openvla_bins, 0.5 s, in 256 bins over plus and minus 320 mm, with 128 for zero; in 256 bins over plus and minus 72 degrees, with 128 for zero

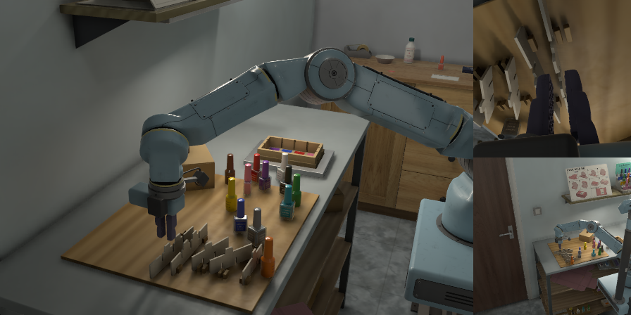R -132 146 1026, -2 91 41, -89 -20 41, 12. Base. Camera 634, 2 -91 -41

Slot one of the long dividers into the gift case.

128 134 130 128 128 128 42 128 128 128
